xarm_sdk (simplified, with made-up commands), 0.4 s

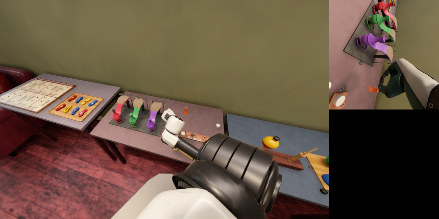R 353 -423 169, 5 -66 -75, 100 9 -1, 10, tips 15 28 124, 15 61 126, 7 45 63, -10 43 56, -22 42 51. Base. Head -44 46. Camera 48 -60 758, 50 -48 -73, -69 -72 0
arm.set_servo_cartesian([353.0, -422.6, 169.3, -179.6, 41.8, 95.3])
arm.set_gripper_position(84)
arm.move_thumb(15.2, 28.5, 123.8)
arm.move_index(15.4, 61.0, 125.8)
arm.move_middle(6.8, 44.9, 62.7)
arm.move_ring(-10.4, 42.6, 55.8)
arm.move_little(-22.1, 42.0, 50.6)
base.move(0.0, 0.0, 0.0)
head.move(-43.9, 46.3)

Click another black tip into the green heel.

arm.set_servo_cartesian([455.3, -350.7, 191.3, -179.6, 41.7, 115.0])
arm.set_gripper_position(0)
arm.move_thumb(16.1, 40.0, 120.7)
arm.move_index(17.3, 47.9, 121.3)
arm.move_middle(6.7, 45.1, 63.3)
arm.move_ring(-10.2, 42.4, 56.0)
arm.move_little(-21.5, 41.6, 50.9)
base.move(0.0, -0.1, 0.0)
head.move(-43.8, 46.3)
